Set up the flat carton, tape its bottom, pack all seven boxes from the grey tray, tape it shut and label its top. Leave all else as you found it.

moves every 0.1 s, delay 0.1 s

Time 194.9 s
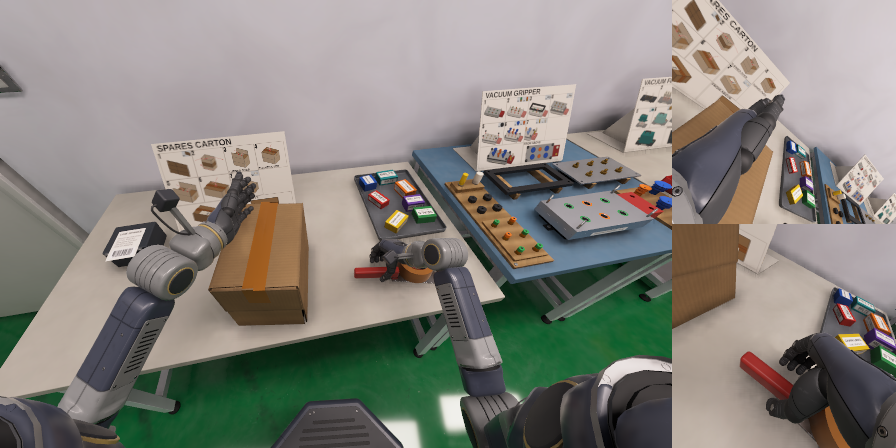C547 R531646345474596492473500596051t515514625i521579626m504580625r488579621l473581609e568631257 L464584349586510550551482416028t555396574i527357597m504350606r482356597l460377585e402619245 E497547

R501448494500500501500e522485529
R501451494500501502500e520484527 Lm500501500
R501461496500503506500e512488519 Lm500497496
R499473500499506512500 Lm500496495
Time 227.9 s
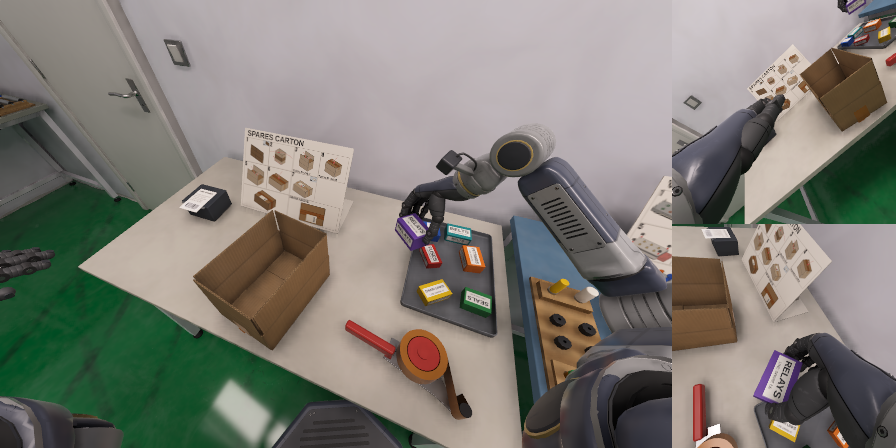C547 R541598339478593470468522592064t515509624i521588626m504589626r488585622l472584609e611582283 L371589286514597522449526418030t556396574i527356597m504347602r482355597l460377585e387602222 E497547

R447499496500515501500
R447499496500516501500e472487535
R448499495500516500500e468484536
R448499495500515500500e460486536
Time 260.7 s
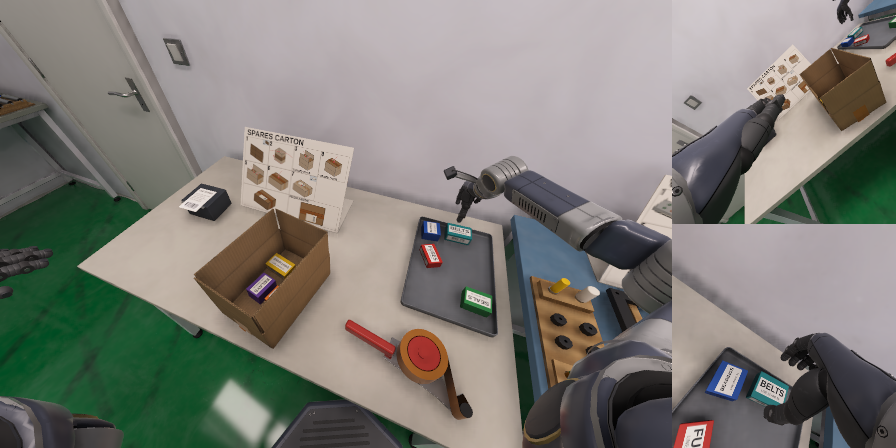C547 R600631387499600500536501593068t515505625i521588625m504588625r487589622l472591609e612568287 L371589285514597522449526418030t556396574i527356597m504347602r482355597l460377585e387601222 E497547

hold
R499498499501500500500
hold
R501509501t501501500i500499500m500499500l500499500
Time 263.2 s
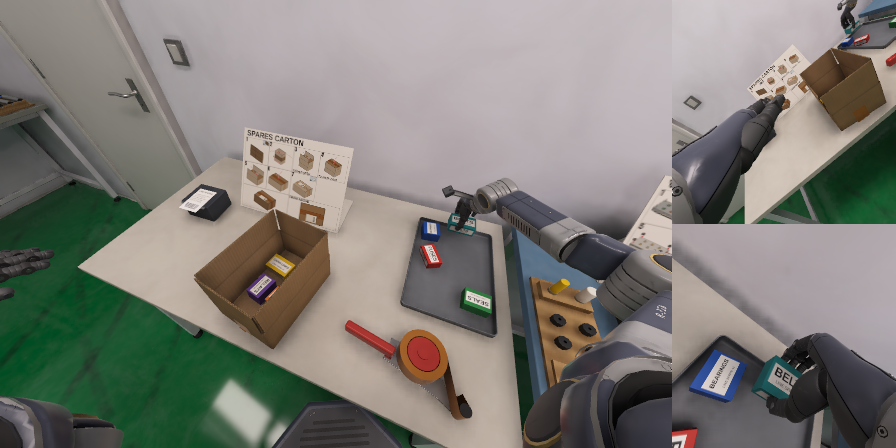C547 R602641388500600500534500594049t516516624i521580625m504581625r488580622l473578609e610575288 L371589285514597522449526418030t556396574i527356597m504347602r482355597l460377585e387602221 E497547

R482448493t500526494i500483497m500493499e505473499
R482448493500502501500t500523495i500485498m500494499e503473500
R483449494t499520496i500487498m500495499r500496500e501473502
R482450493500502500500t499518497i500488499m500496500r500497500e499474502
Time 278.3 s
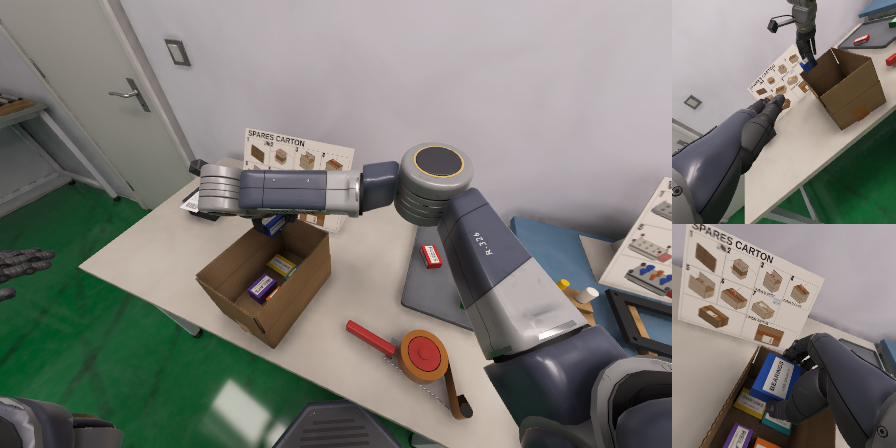C547 R459608352480597513555500584053t515512625i522580626m504580626r487576621l473575610e534551317 L372590285514597522449526418030t556396574i527356597m504347602r482355597l460377585e388602222 E497547

R501551499e494527500
R502552499e493527498
R501551499501500500500e492529496
R501546499e492526495
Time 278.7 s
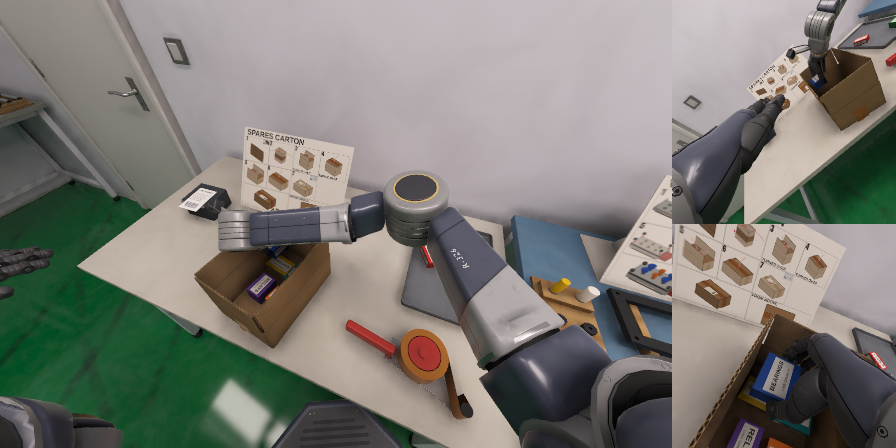C547 R459631352480597513554500584053t515512625i522580626m504580626r487576621l473575610e531563317 L372589285514597522449526418030t556396574i527356597m504347602r482355597l460377585e388602221 E497547

R502544498e492523495
R502532499
R501520499
R501509499
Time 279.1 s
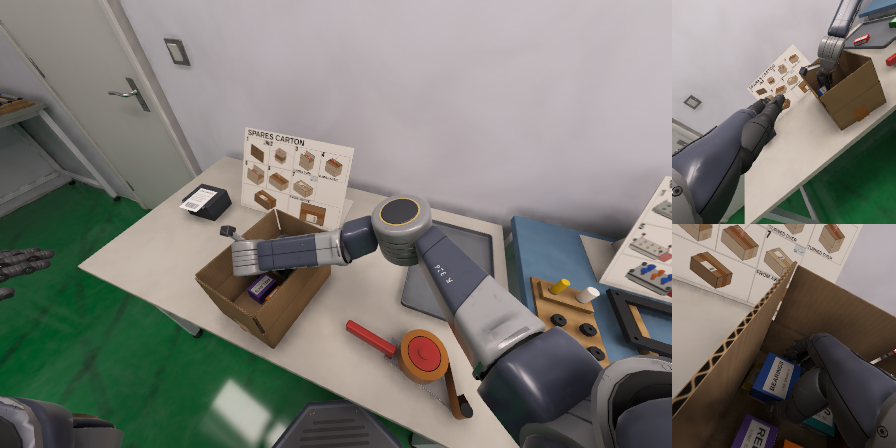C547 R459648352480597514555500584053t515512625i522580626m504580626r487576621l473575610e528572315 L372589285514597522449526418030t556396574i527356597m504347602r482355597l460377585e388602221 E497547

hold
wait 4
R501500499t501509499i499495499m500496499r500499500
Rt499500500i500499500m500499500r500500501
Rt500499500i500502500m500502500r500502500l500502500
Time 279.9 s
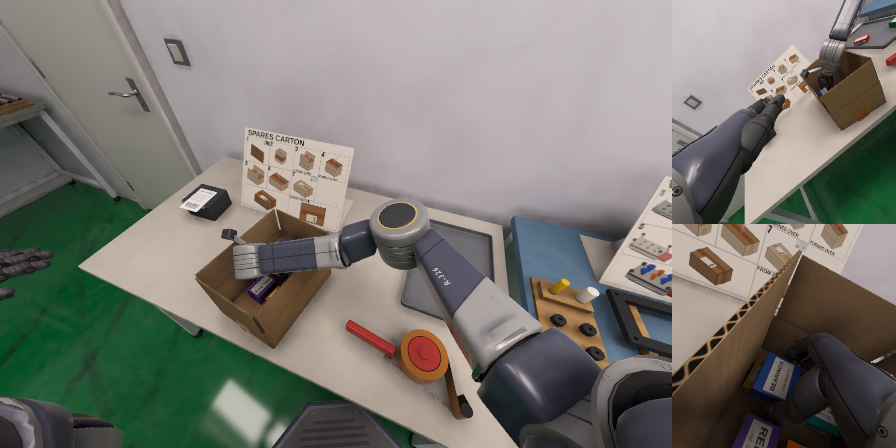C547 R459649352480597514554499584054t515511624i521580625m504580625r487575622l473575610e527574314 L372589285514597522449526418030t556396574i527356597m504347602r482355597l460377585e388602222 E497547

Rt500498500i500503500m500503500r500504500l500503500
Rt500497500i500504500m500504500r500505500l500505500
Rt500493500i500507500m500507500r501509500l500510500
Rt500495500r500510500l500511499
Rt500498500l500508499
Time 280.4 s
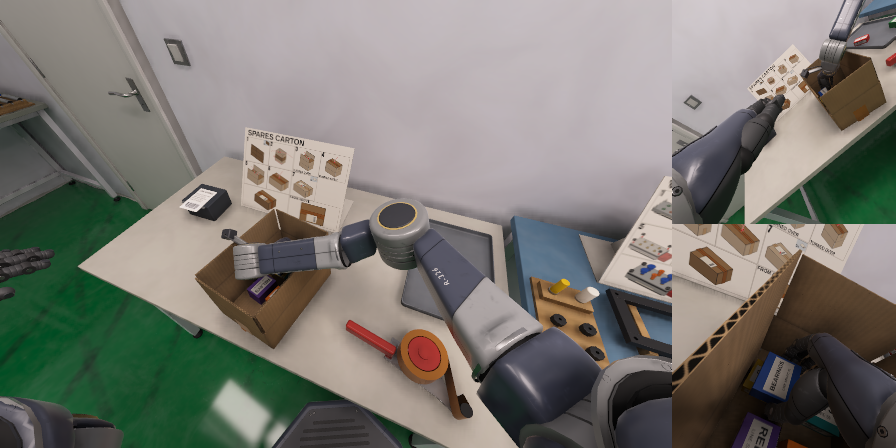C547 R459650352480597514554500584063t515507625i521585626m504585626r487581622l473582610e527574314 L372589285514597522449526418030t556396574i527356597m504347602r482355597l460377585e388602222 E497547

Rm500501500
Rr500501500
hold
Rl500501500
R501488499
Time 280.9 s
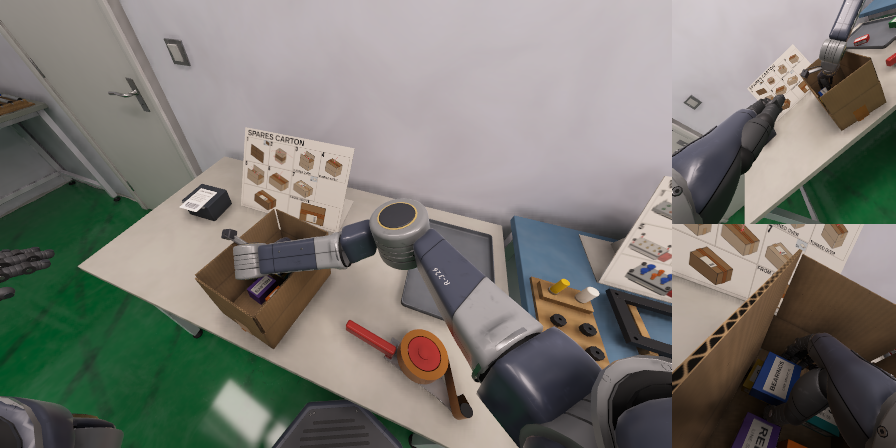C547 R459650352480597514554500584069t515505624i522588626m504589625r487589622l473590609e527574314 L372589285514597522449526418030t556396574i527356597m504347602r482355597l460377585e388602222 E497547

R501468499
R501453499e506473506
R501448499e504470505
R501447499e504471504
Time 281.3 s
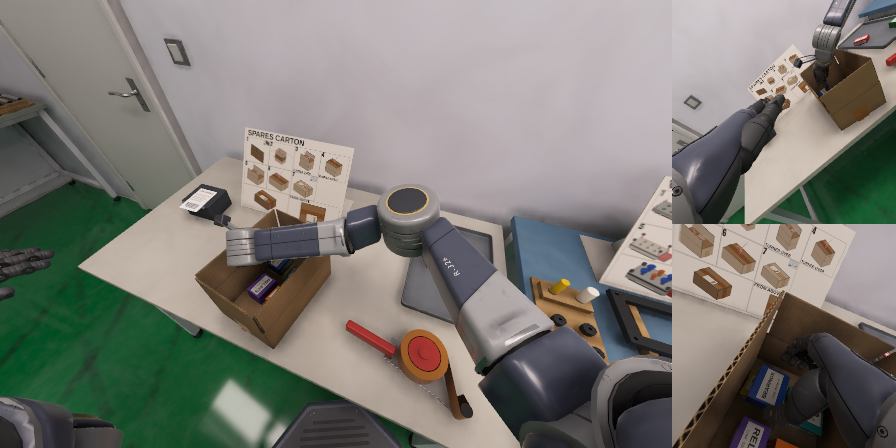C547 R459635352480597514555499584069t515505625i522588626m504589625r487589622l473591609e529568316 L372589285514597522449526418030t556396574i527356597m504347602r482355597l460377585e388602222 E497547

R501447499 Le500499499
R503447500499501500500
R505446500499502500500
R515454501498504500500
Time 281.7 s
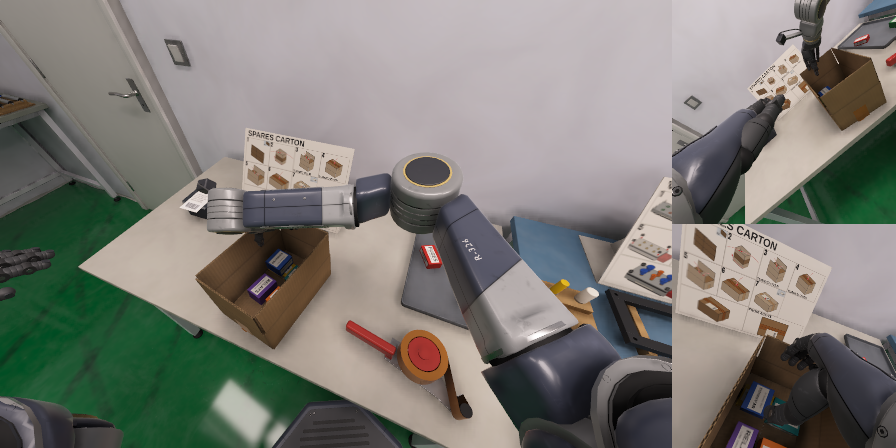C547 R459612352480597513555500583069t515505625i522588626m504589625r487589622l473591609e532555317 L372590285514597522449526418030t556396574i527356597m504347602r482355597l460377585e388602221 E497547

R529463503498507500500
R542476505497509500500
R549488507497509499500e534493504
R552496507497509499500e538494502
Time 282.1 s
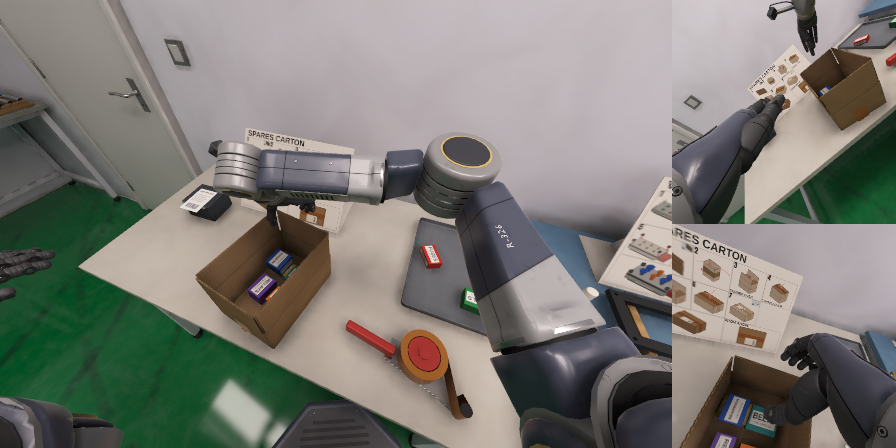C547 R473598354481597512564503577069t515505625i522588626m504589625r487589622l473591609e541548318 L372590285514597522449526418030t556396574i527356597m504347602r482355597l460377585e388602221 E497547

R553499506497510500500e539498501
R553499506497510500500e538500499
R553500507497509500500e539498496
R553500507497509499500e537499494
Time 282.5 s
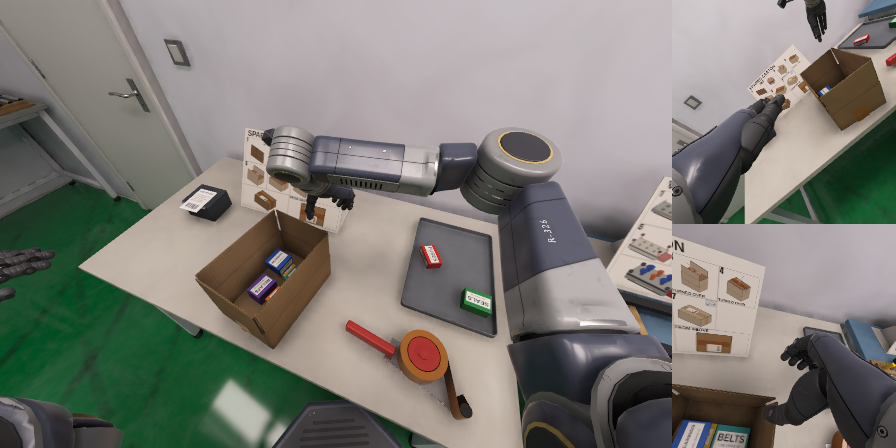C547 R495598357483598510574506567069t515505625i522588626m504589625r487589622l473591609e558546318 L371590285514597522449526418030t556396574i527356597m504347602r482355597l460377585e388602221 E497547

R553499506497510499500e534500493
R553499506497510499500e534500491
R553500507497510500500e533499489
R553500507497510500500e533500487
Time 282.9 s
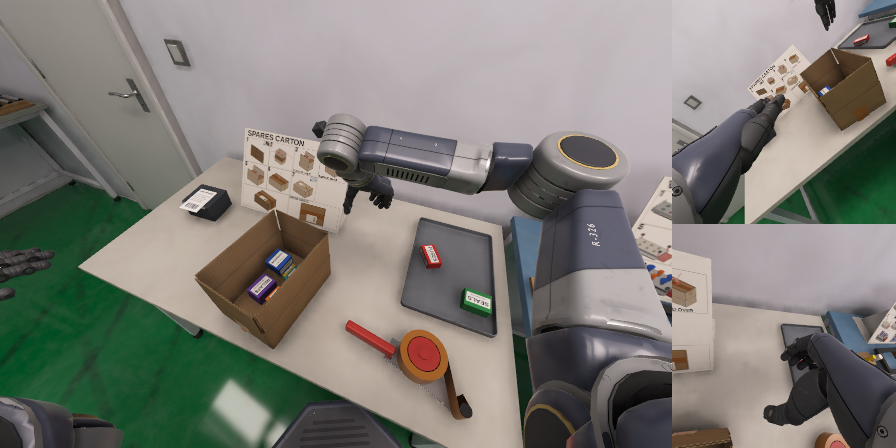C547 R518598360485599508583508555069t515505625i522588626m504589625r487589622l473591609e575546315 L371590285514597522449526418030t556396574i527356597m504347602r482355597l460377585e388602221 E497547

R553500507497509500500e531501486
R552504506497509499500e528502486
R550511506497509499500e524504487
R547520506497510500500
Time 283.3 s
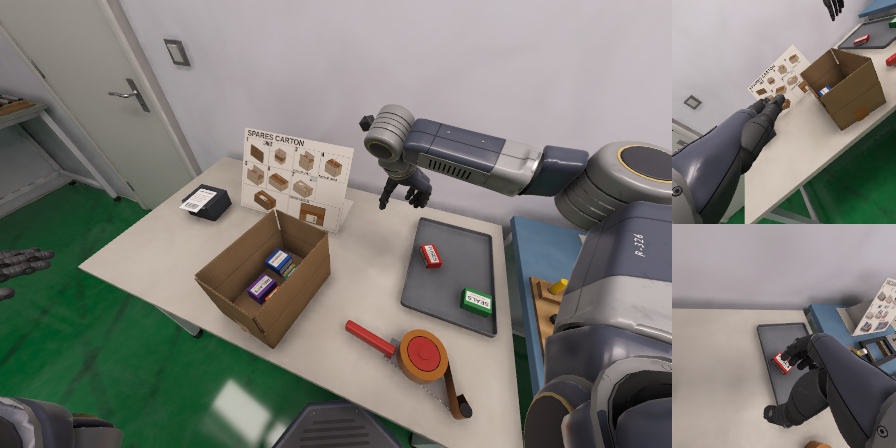C547 R541599363486599506590510542069t515505625i522588626m504589625r487589622l473591609e588546309 L371589285514597522449526418030t556396574i527356597m504347602r482355597l460377585e387602221 E497547

R543529506497510500500
R538536505497510499500
R534540504497509499500e509518495
R532541503497509500500e506519497
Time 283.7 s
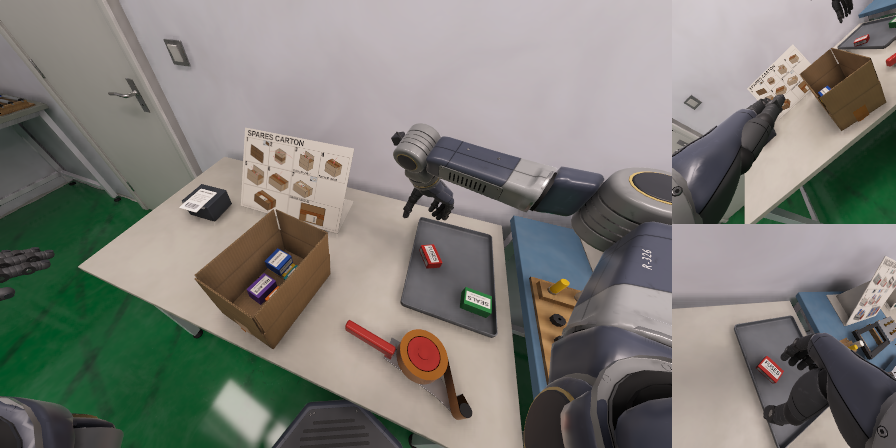C547 R559613366487599502595512528069t515505625i522588626m504589625r487589622l473591609e596553305 L371589285514597522449526418030t556396574i527356597m504347602r482355597l460377585e387602221 E497547

R531541503497510500500e504519498
R532541503498510499500
R532541504498510499500
R525531503498507500500
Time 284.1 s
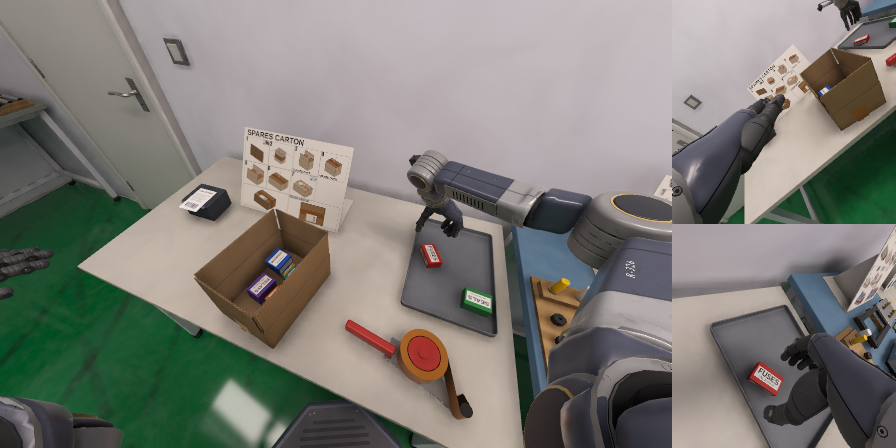C547 R572631368488599500598512513069t515505625i522588626m504589625r487589622l473591609e598561303 L371589285514597522449526418030t556396574i527356597m504347602r482355597l460377585e387601221 E497547

R512515500499503500500
hold
hold
hold
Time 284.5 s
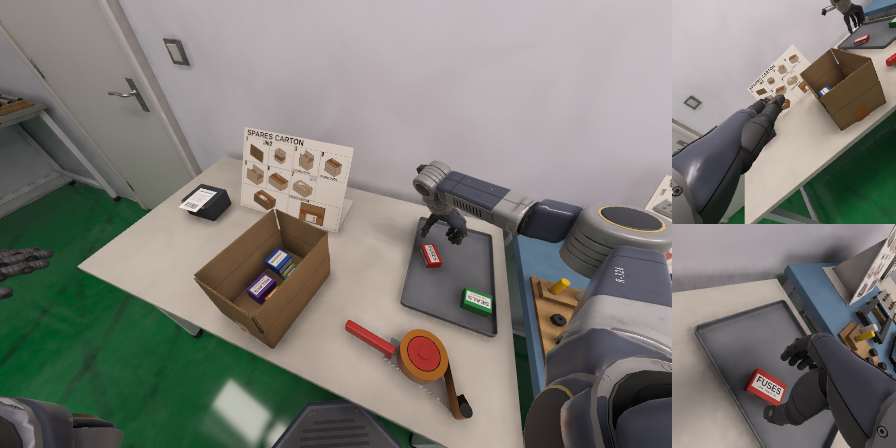C547 R577637368488599499599512508069t515505625i522588626m504589625r487589622l473591609e598566303 L371589285514597522449526418030t556396574i527356597m504347602r482355597l460377585e387601221 E497547

hold
R501519501500498500500t500504500i499496500m500496500r500497500l500496501
R502538501500497500500i499498500m500499500e493517503
R502542500500498500500t501515500i499493500m500496500r500497500
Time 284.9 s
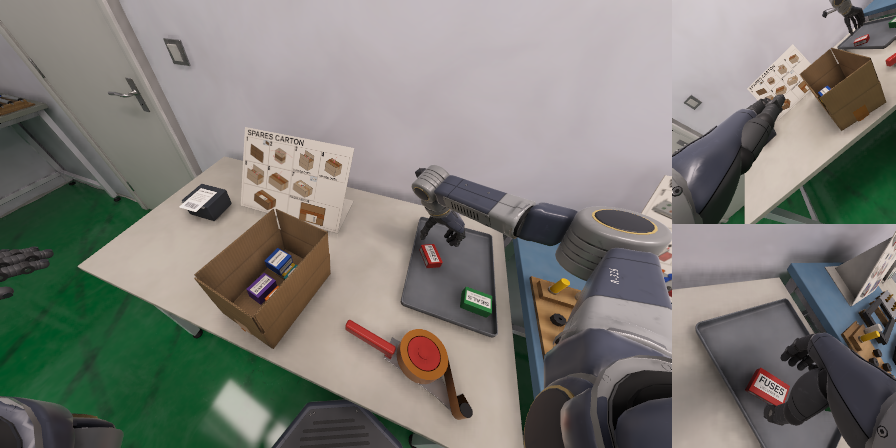C547 R577643369488599498599512510065t515506625i521587626m504587626r487587622l473589609e598567303 L371589285514597522449526418030t556396574i527356597m504347602r482355597l460377585e387601221 E497547

R502534499t500502500i500499500m500499500
R501526498t501511499i500493499m500495499
R500518499t500494500i501502500m500499500
R500509499
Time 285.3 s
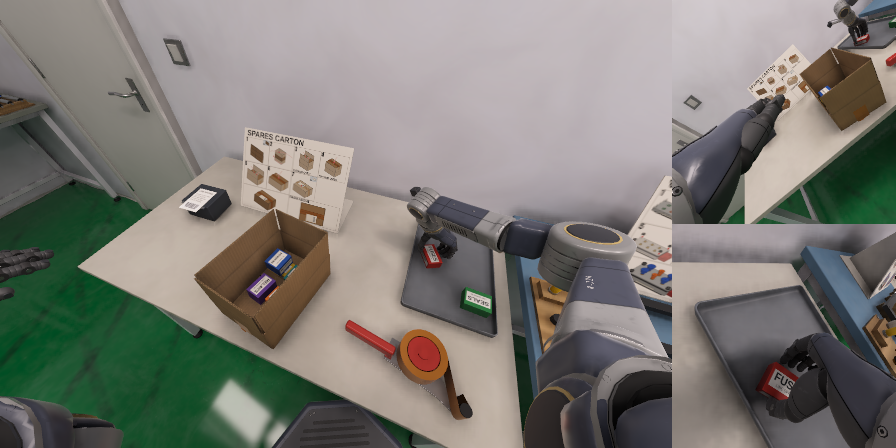C547 R578657369488599498599512511051t515516624i521581625m504583625r487586622l473587610e595575303 L371589285514597522449526418030t556396574i527356597m504347602r482355597l460377585e387601221 E497547

R500503499i500504500m500502500
hold
hold
Rt500503500i500496500m500496500r500496500l500497500
Rt500511500i500487500m500488500r500488500l500489500
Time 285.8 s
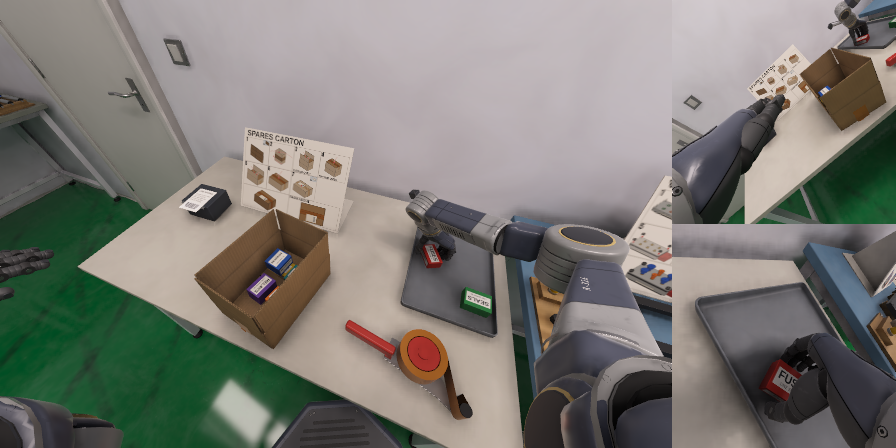C547 R577659369488599499599512511061t515509625i521585625m504585625r487585622l473587610e594577303 L371589285514597522449526418030t556396574i527356597m504347602r482355597l460377585e387601221 E497547

Rt500511500m500488500r500488500
Rt500510500i500495500m500494500r500495500l499491499
Rt500499499r500495500l499497500
Rt501511498i500494499m500498499r500496500l500496500
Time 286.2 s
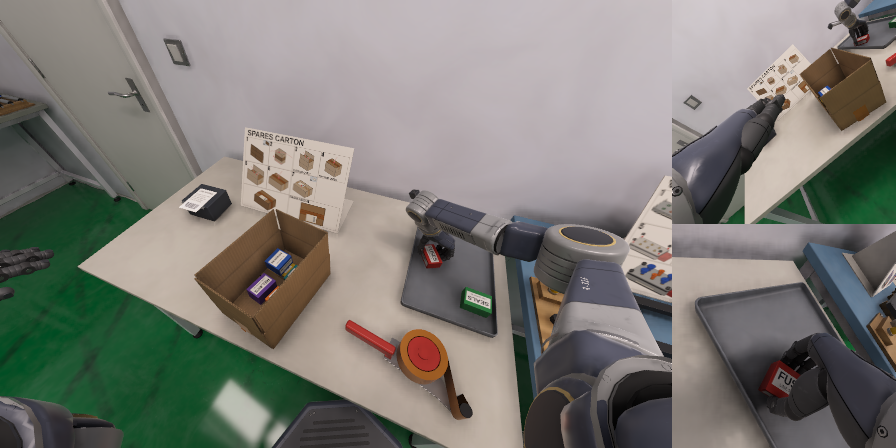C547 R577659369488599499599512511043t515517625i521575625m504575625r487575622l473574609e595577303 L371589285514597522449526418030t556396574i527356597m504347602r482355597l460377585e387601221 E497547

Rt501523494i500487497m500494498
Rt502533491i500483496m500491498r500495499
R500496499t502531491
R499477499500499500500t502532491i499481496m500490498r501494498l500498500e504486501
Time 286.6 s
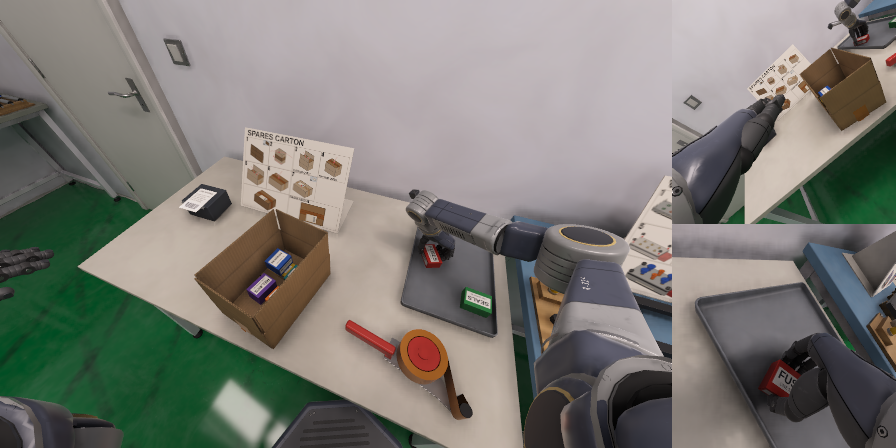C547 R577658369488599498599512511040t516519624i521574625m504574625r487573622l473572609e595577303 L371589285514597522449526418030t556396574i527356597m504347602r482355597l460377585e387601221 E497547

R497456498500498500500t501530491e510474498
R492446496500495500500t501529492i499482496r501495499e511471497
R488446494500493500500t500526493i500485497m501492498r500497499e509472497
R486447494500492500500t500523494i500486497m501493498e507472497
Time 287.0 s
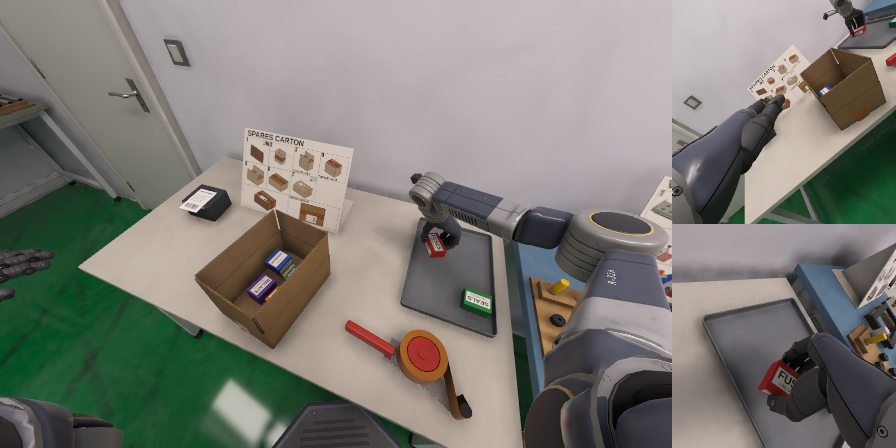C547 R575640368489599498598512516039t516519624i520574625m504573625r488572622l473570609e598568303 L371589285514597522449526418030t556396574i527356597m504347602r482355597l460377585e387602221 E497547

R485448494500492501500t499521495i500487497m500494498e504472499
R486448494499493500500t499519496i500488498r500498500e501472499
R486447494499493500500t499519496i500489498m500495499e499472499
R483448493500492500500t499518496e498475499
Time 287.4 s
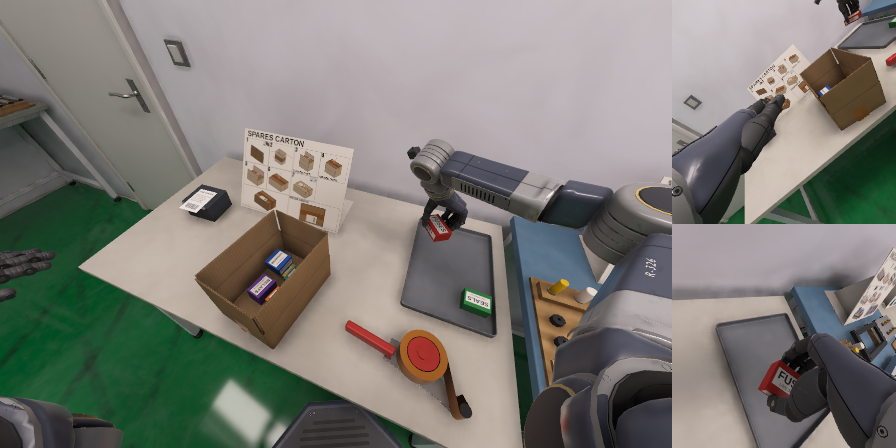C547 R568617365489599497596511527040t516518624i521574625m504573625r487572622l473570609e600556302 L371590285514597522449526418030t556396574i527356597m504347602r482355597l460377585e388602221 E497547

R480451492500491500500e496477500
R469464488499491501500e490479504
R459479484499491501500t499521496i500488498m501494499r501497499e482475508
R452490482500491500500e479482511
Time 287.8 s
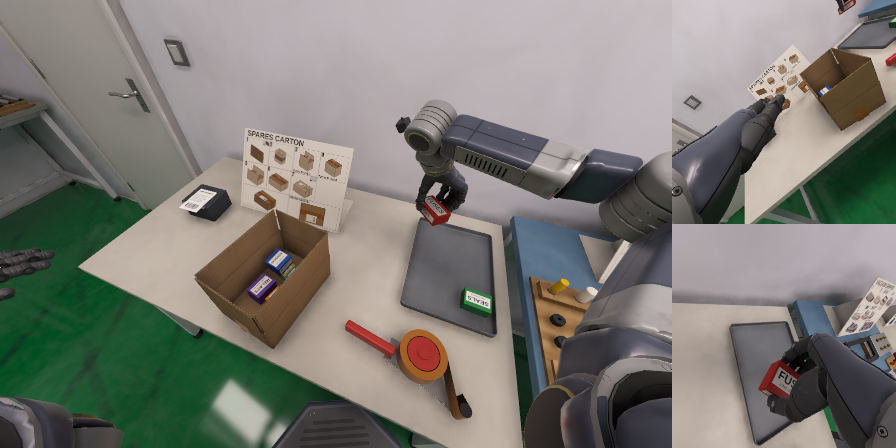C547 R557599361489599495591512539040t516518624i521574625m504573625r487572622l473571609e598545302 L371589285514597522449526418030t556396574i527356597m504347602r482355597l460377585e387601221 E497547

R450496481500491500500t499522495m500493498e476494515
R449500481500491500500m500494498e475500516
R449500481500491501500t500521495e471498516
R450500480500492501500e467488513
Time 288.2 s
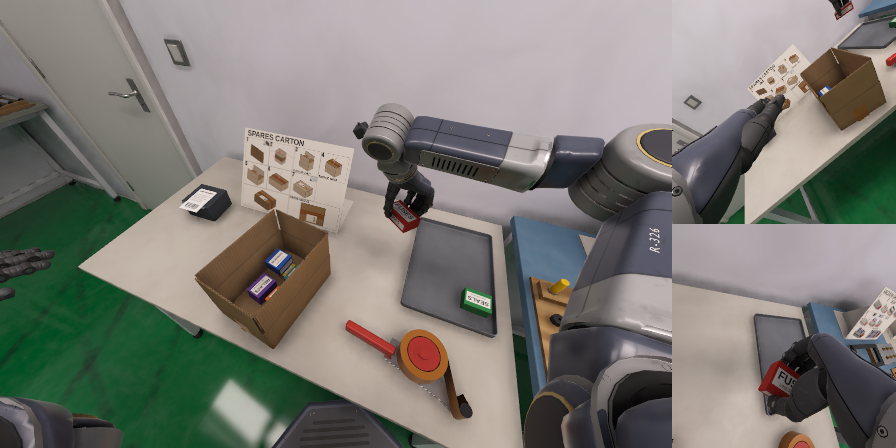C547 R534598354490599494585511552040t515518624i521573626m504573625r488572622l473571609e588540307 L371589285514597522449526418030t556396574i527356597m504347602r482355597l460377585e388602221 E497547

R450499480500491500500e464488512
R450499481500491500500e462494512
R450500481499491500500
R450499481500491501500
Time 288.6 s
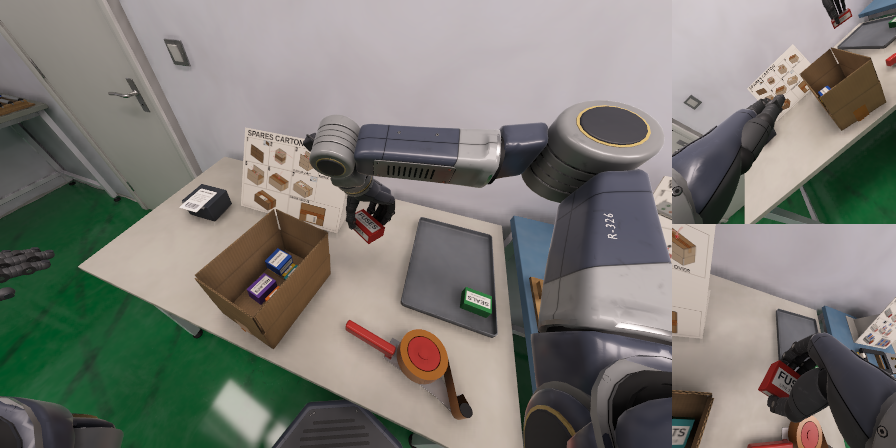C547 R512598345491599493577511562040t515518624i521573626m504573625r488572622l473571609e573536313 L371589285514597522449526418030t556396574i527356597m504347602r482355597l460377585e388602221 E497547

R450499481500491501500e458503508
R450500481500491500500e456501505
R450500480500491500500e455502502
R449499480500491501500e454503499
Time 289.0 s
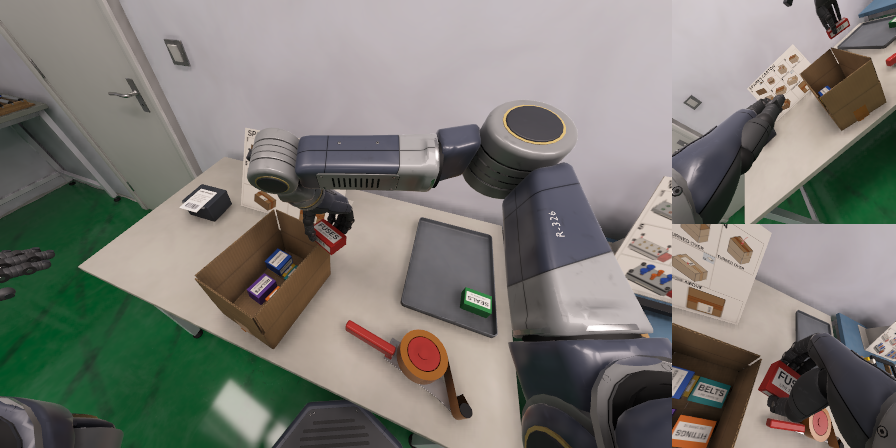C547 R489598337492599491568512572040t515518624i521573626m504573625r488572622l473571609e555538317 L371590285514597522449526418030t556396574i527356597m504347602r482355597l460377585e388602221 E497547

R450500481500491501500e455506497
R451503481500491501500e455506494
R454509482500492501500e457509492
R467525486500494501500e466515494
